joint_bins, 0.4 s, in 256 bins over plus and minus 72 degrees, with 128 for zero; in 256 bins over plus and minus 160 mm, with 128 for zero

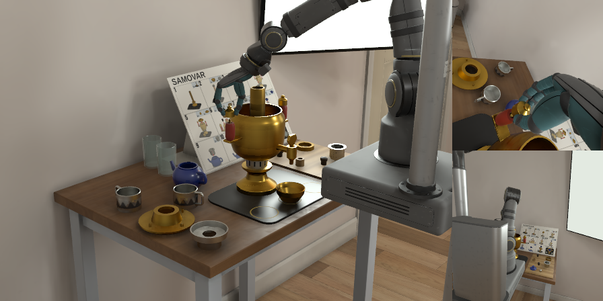R joints -141 -10 -112 120 -17 20 9, 440 207 252, 0 -1 -100, 86 52 0, 17, tips 13 25 104, 21 55 105, 6 54 105. Torso joints 565. Base. Camera -634 1365 730, 64 -68 -35, -73 -68 -1

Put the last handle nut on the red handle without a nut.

121 126 121 129 121 125 134 6 128 128 128 128 128 128 128 128 128 128 128 128 128
